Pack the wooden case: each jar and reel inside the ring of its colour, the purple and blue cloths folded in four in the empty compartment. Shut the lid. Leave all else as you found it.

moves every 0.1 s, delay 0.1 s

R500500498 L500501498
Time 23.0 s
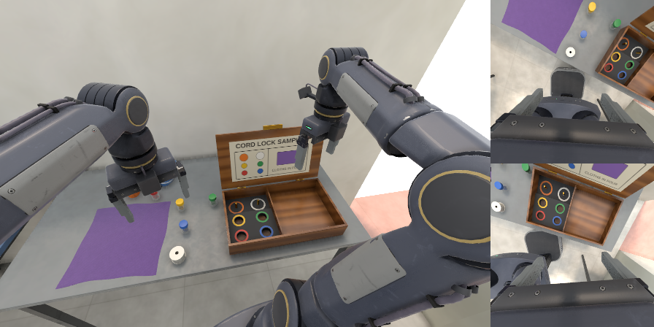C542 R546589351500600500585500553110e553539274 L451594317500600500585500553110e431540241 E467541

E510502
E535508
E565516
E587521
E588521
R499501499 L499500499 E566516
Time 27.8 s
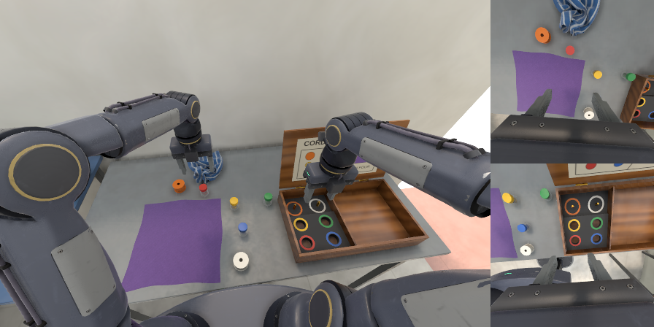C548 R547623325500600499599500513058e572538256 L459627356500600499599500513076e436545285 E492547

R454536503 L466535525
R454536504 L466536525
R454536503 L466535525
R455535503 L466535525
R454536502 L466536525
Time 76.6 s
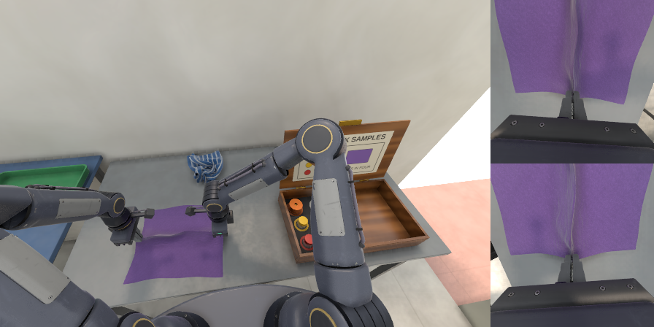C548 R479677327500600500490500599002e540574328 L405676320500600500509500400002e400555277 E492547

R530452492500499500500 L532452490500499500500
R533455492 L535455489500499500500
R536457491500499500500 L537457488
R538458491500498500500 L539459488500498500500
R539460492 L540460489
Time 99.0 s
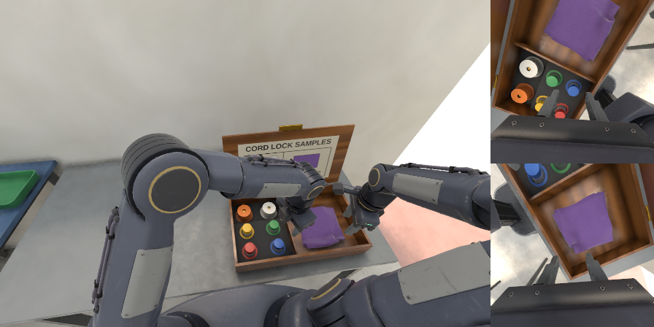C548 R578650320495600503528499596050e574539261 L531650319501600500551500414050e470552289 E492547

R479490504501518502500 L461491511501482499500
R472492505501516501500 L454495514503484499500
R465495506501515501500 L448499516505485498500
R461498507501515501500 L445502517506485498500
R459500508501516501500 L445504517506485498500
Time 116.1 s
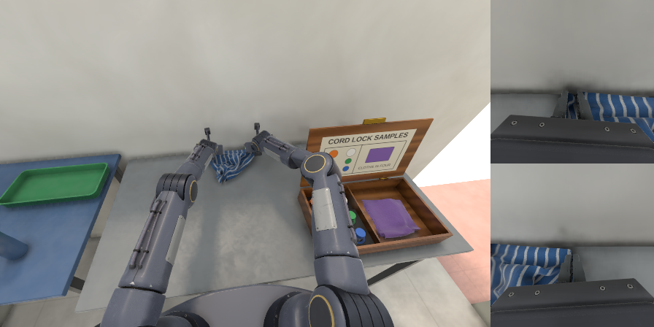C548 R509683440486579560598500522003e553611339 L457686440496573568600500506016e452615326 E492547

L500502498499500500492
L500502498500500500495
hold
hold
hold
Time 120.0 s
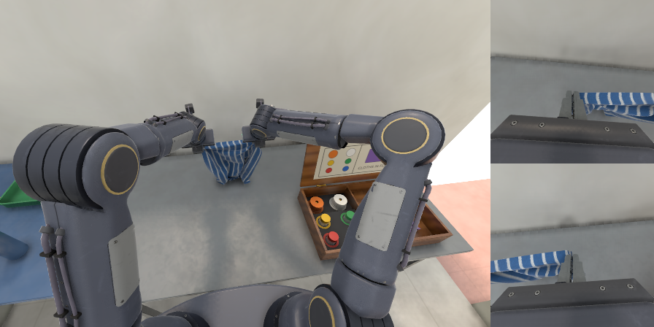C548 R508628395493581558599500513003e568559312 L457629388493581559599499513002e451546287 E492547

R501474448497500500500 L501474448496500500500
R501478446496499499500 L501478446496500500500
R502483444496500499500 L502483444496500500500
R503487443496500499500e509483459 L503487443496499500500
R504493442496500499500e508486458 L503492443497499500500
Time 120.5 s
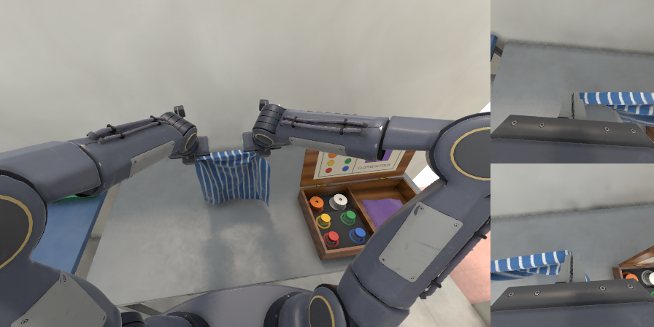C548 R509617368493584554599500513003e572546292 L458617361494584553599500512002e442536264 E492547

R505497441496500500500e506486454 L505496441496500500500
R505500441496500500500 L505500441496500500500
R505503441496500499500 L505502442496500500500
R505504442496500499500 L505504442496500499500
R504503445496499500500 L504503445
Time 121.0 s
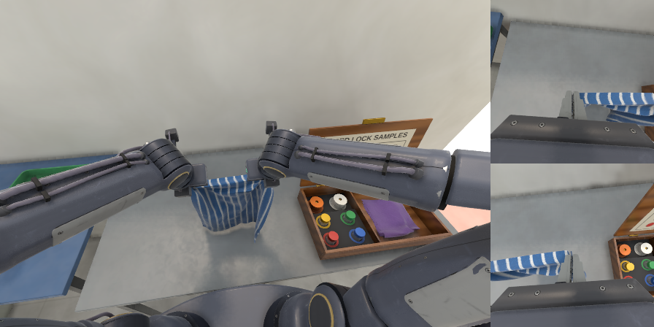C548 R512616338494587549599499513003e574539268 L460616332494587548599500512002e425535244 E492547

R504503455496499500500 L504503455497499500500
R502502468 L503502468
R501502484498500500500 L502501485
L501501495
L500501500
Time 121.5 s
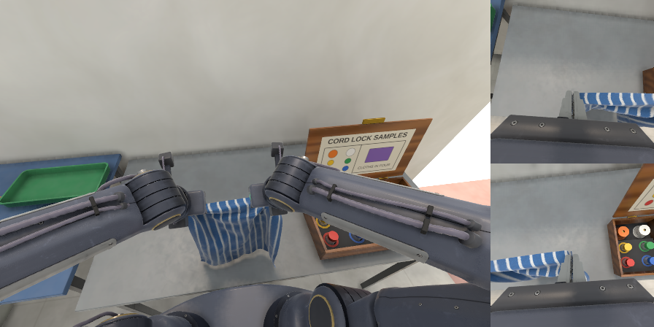C548 R513616322494589545599500513003e572538247 L462616315494589546599500513002e411541238 E492547

hold
hold
hold
L501501500
R501501500
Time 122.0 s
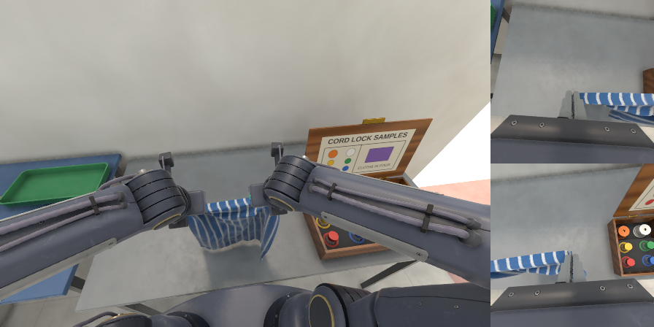C548 R513616322494589545599500513003e572538247 L462616315494589545599500513002e411541238 E492547

hold
hold
hold
hold
hold
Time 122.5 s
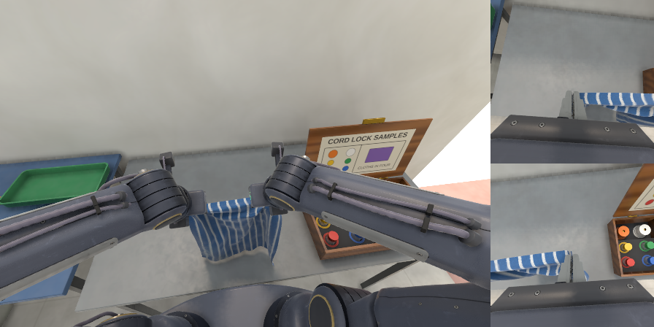C548 R513616322494589545599500513003e572538247 L462616315494589545599500513002e411540238 E492547

hold
hold
hold
hold
hold
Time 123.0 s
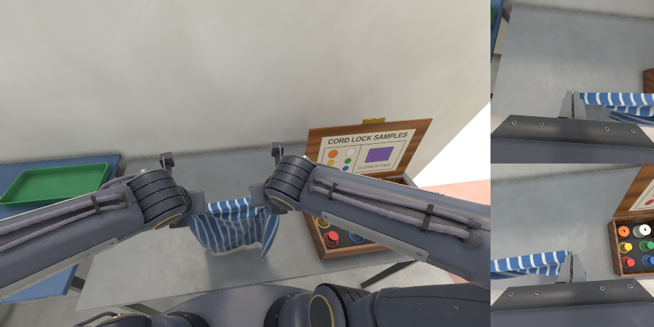C548 R513616322494589545599500513003e572538247 L462616315494589545599500513002e411540238 E492547

R500503501 L500503501
R499511507 L498511507
R497522514 L497522515
R496532525 L496532525
R495538532 L495538532499501500500
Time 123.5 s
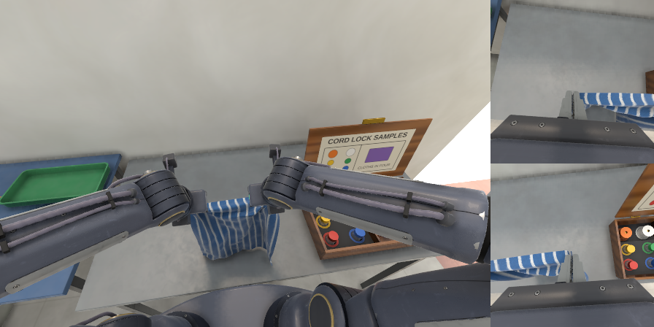C548 R512622326494589545599500513003e573538254 L461622319494589545599500513002e416539239 E492547

R495540537500500500500 L495541536
R495540537 L495540537
R495539538 L495539538
R494537537500500500500 L494538537500500500500
R494538538 L494539538
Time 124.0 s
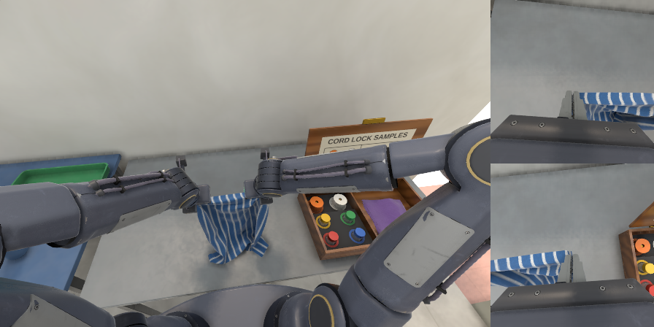C548 R510642344494590544599500513003e573545289 L458642338494590544599500513002e440535257 E492547

R495538538e492528546 L495538538500500499500
R496536536500501500500e493529541 L496536536500500499500
R496535536 L495536535
R495534535500500500500 L495535534500500500500
R495534534 L495535534
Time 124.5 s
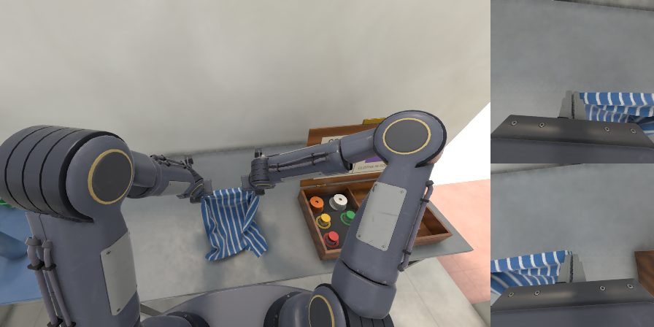C548 R507661363494590543599500513003e569560312 L456661357494590543599500513002e451544283 E492547

R496533534500500499500 L496533534500500500500
R496533534 L496533534
R496534535 L495534534500500500500
R496532533500500500500e492534522 L495533533
R496526526 L496527526500500499500
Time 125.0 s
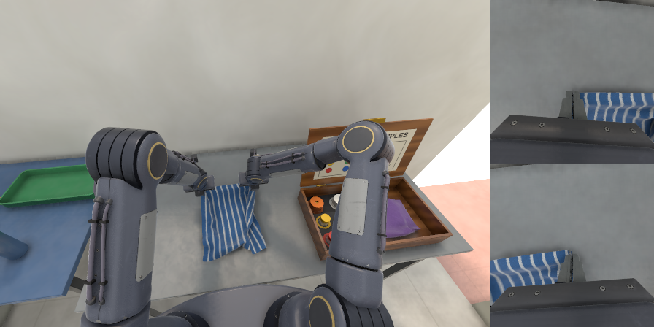C548 R505678381495591542599500513003e563576326 L454678374494590542599500513002e452559303 E492547

R498519519 L497519519
R499511511 L498513510500500500500
R500506505500500500540 L498509505500500500540
R502502501500500500540 L494505500500500500540
R505501500500500500540 L489501498500500500540
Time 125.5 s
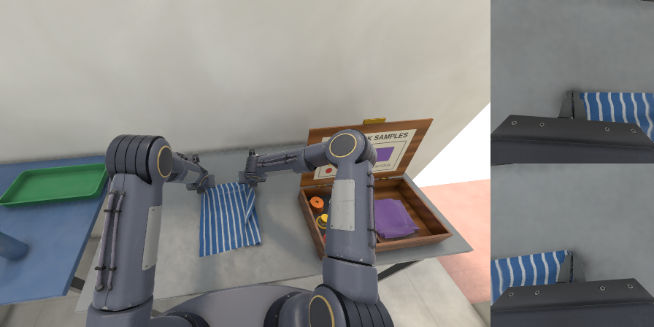C548 R504686388495591542599500513003e561585332 L453686382495591542599500513002e450570312 E492547

R506501500500500500540 L485501496500500500540
R505499499500499500534 L486499497500501500533
R505488497498495499500 L489488496497505500500
R505476495495488498500 L494476494495512500500
R505474489493480497500 L498471488493520501500
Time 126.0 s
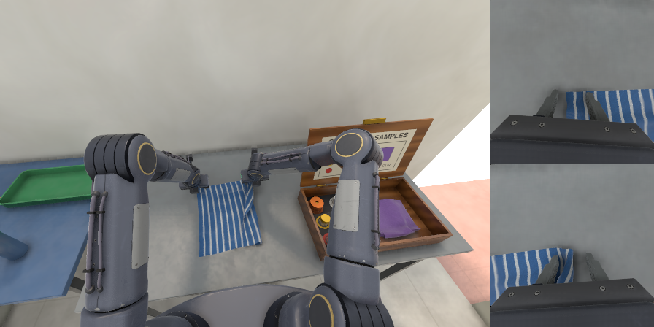C548 R507682388493592540598499518052e563584331 L446683380497592540600500508052e442568311 E492547

R506479483492474495500e524498491 L500477481491526503500
R506489479493471494500 L502487479492530505500
R506495479495469493500 L503495479493531505500
R506500477495467492500 L503500477493532506500
R505501476495467492500 L503502476493532506500
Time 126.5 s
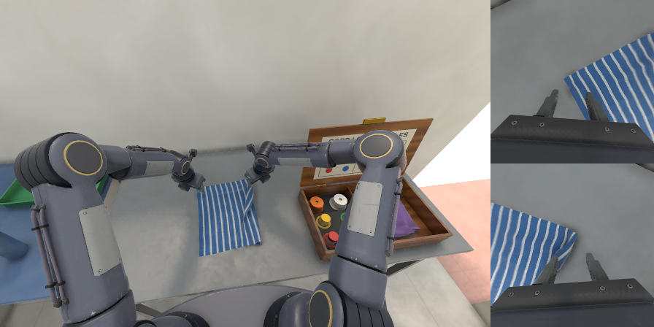C548 R510674379488596524578495562052e574582326 L447674371506596526591505460052e422564304 E492547

R506502476495468493500e510506499 L503502475494532506500
R507502476496469493500e509506499 L503502475494532506500
R507502475496468492500e506505499 L503502474493532506500
R506502476495468492500 L503502475493531506500
R506502477495469493500 L502502476494531506500
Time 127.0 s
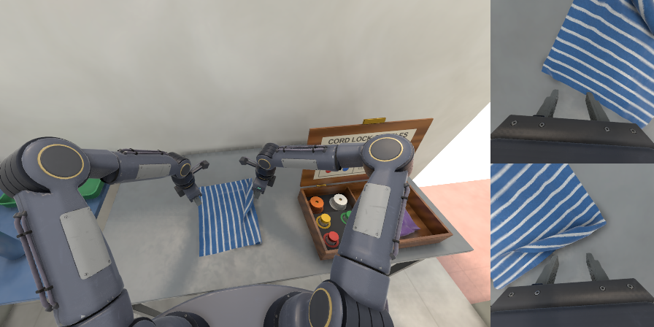C548 R513675367492599509531494595052e578583325 L448675359506599510554506416052e415565302 E492547

R507502477495469493500 L502501476494531505500
R506501481496475494500 L501501480495525504500
R504501486498482496500 L500501486496517503500
R502501493499491498500 L501502492498509502500
L501501497
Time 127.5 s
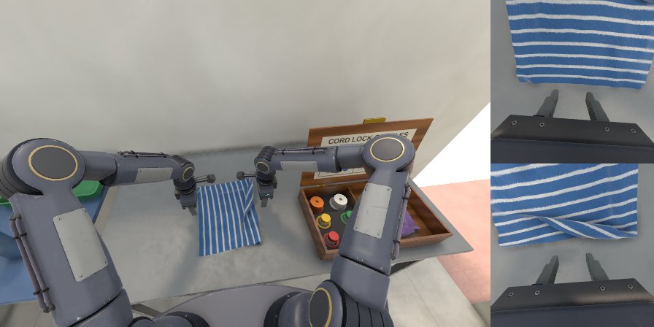C548 R516675358500600501488499599052e579584325 L449675350501600500514500401052e414565301 E492547

hold
hold
R496501495500492500490 L501501498
R492501491500483500500e499505503 L503502497
R487501488500475500500e497506505 L504503495
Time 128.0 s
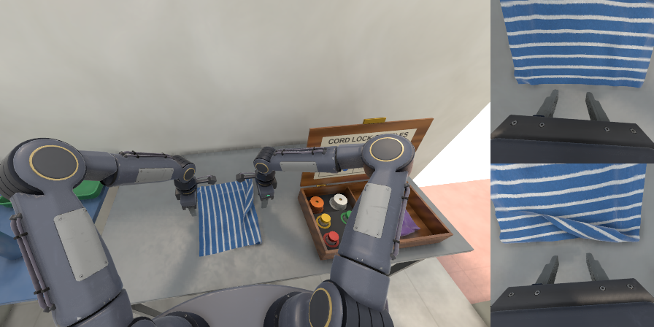C548 R515675357500600500480500598052e578584325 L449675349500600500513500401052e414565301 E492547

R485502486500470500500e494507506 L505503494
R483501485500467500500e492505506 L506503494
R483502484500467500500e492506506 L506503494
R483501485500467500500e492505506 L506503494
R483502485500467500500e491506506 L506503493
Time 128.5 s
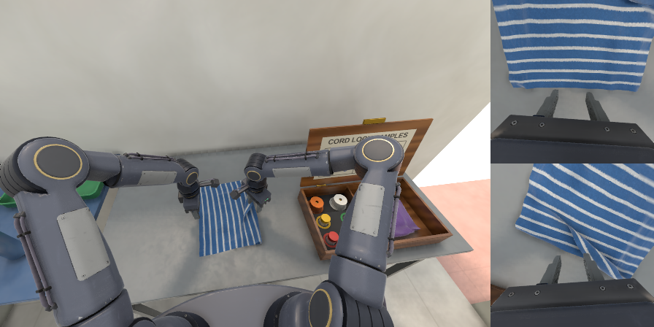C548 R507676350500600500432500573042e576587328 L452677347500600500513500401052e416565302 E492547

R482502484500466500500e490506506 L506503493499500500500
R484502485500467500500e490507506 L506503494
R487501488500474500500 L505503496
R490501491500481500500 L504502496
R494501495500490501500
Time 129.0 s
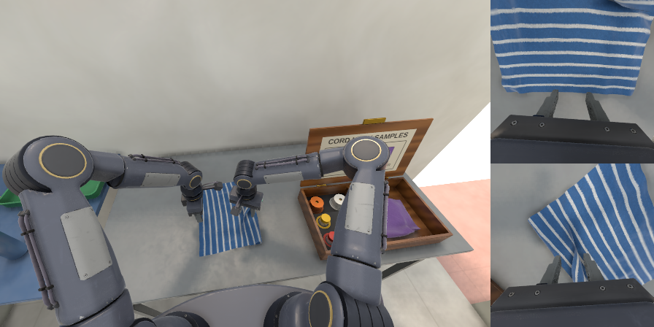C548 R499677344501600500404501528042e571590331 L455678344500600499513499401052e417565303 E492547

R498500497500496501500
hold
hold
R499510496
R499518493
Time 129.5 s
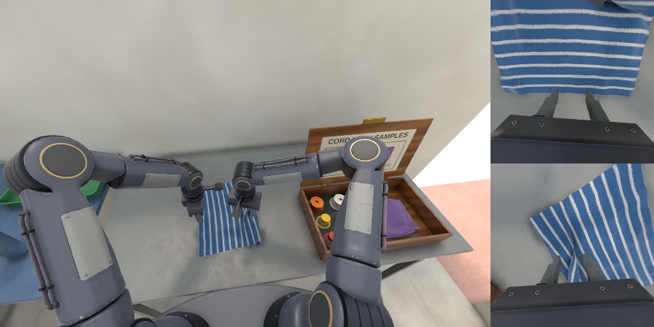C548 R498677343500600500402500522042e570590331 L455678344500600499513499401052e418565303 E492547

R500523494
R500521497
R500514499
hold
hold
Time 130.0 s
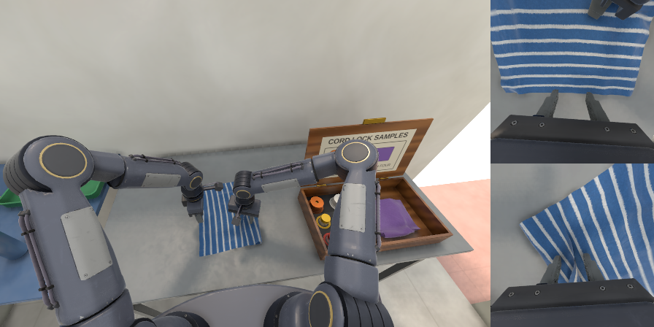C548 R498686341500600500402500522042e568595333 L455678344500600499513499401052e418565303 E492547

R500500499500500500460
R500500499500500500460
R500500499500500500460
hold
R501501499501500500463
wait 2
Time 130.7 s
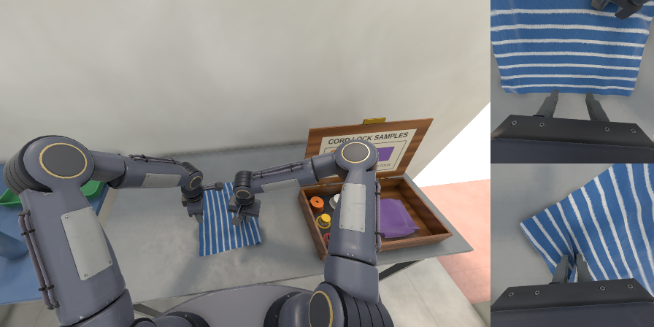C548 R498685341500600500402500522008e568594333 L455678344500600499513499401052e418565303 E492547

hold
hold
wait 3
R506490500501499503500e515497494
R514479501502498508500
R527475503504497514500
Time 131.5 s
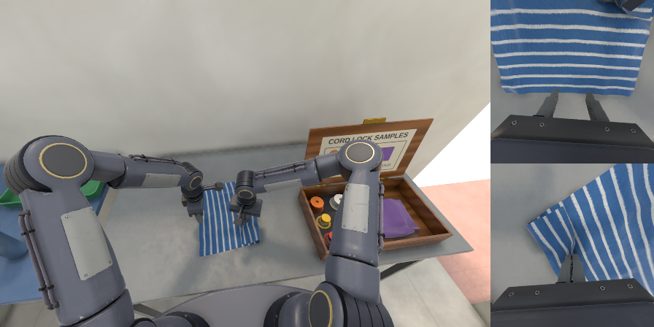C548 R500683341497600501402497521002e571594332 L455678344500600499513499401052e418565303 E492547

R536480504505495519500
R540490504506493521500e573504452
R539502504506493520500e566517452
R534512504506493517500e553526457
R529518503506494514500e542531462
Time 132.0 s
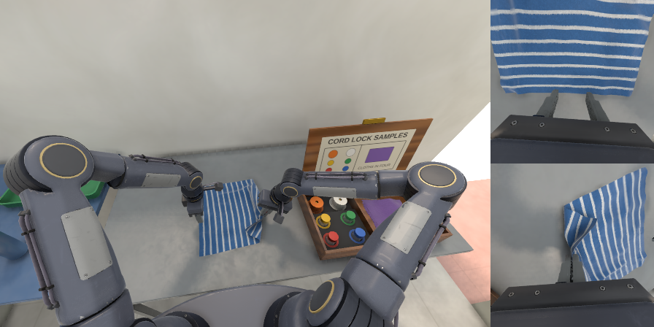C548 R517677344465593509407464509002e602593313 L455678344500600499513499401052e417565303 E492547

R524519502506495512500
R519516502505496509518
R511510501503497505500
R503504500501499502500
hold
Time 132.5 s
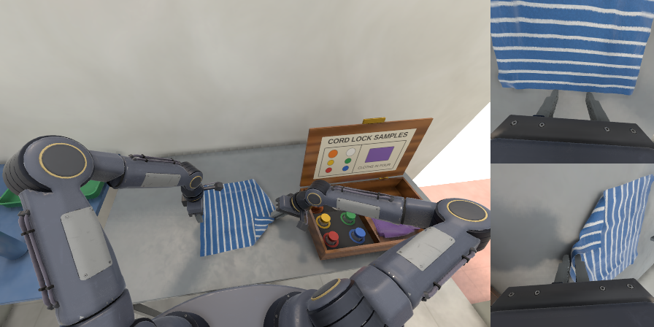C548 R527684345450586512414449499017e617607297 L455678344500600499513499401052e417565303 E492547

R501500499
R509497501499502497500
R515494504498505494500
R513489506494513491500
R504485506491521489532
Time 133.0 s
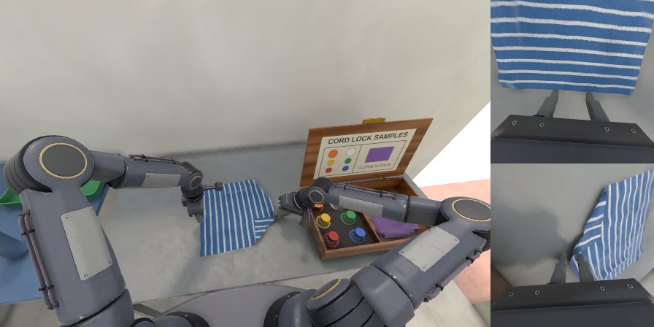C548 R531682346455588513411454505020e617604296 L455678344500600499513499401052e417565303 E492547

R497486507489526489500e473465523
R493489507490527490500e472473524
R492494507491528492500e473480523
R491497506492530493500e473483522
R490500506492531493500e473488522
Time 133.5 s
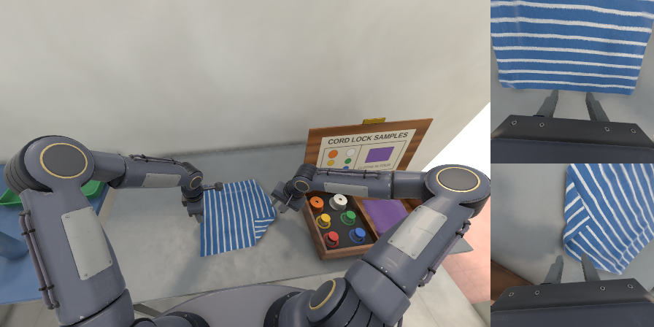C548 R529677350477596512419474553041e606588306 L455678344500600499513499401052e417565303 E492547

R490500505492530494500
R489500506493531494500
R489501505493531494500
R488501505493530494500
R488501505493528494500e476502518
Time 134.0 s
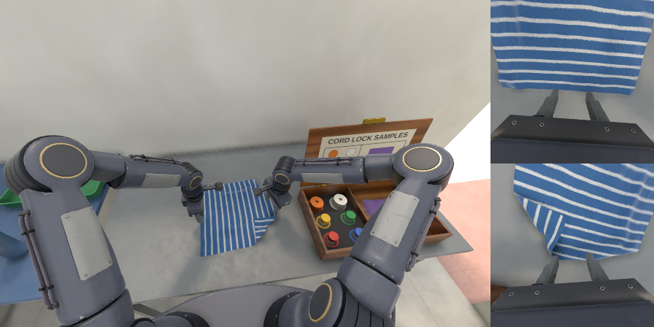C548 R524676353493600507457491590052e592583317 L455678344500600499513499401052e417565303 E492547

R490501503494523495500
R493501502496518497500
R497500500498510498500
hold
R499501499
